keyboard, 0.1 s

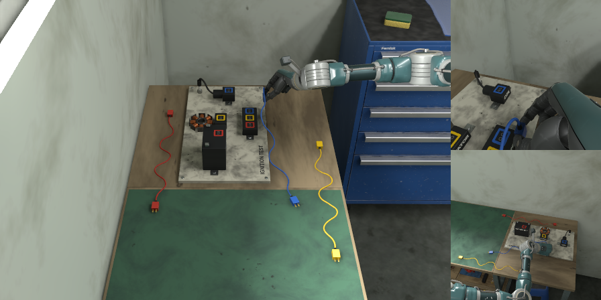R 126 986 1446, -63 78 2, -2 -5 100, 7, tips 15 31 124, 16 60 126, 7 45 62, -10 43 56, -22 42 50. Base. Camera 1096, 0 65 76, 100 1 0

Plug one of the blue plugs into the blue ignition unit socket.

> f1 w1 k1 e1 j1 x7
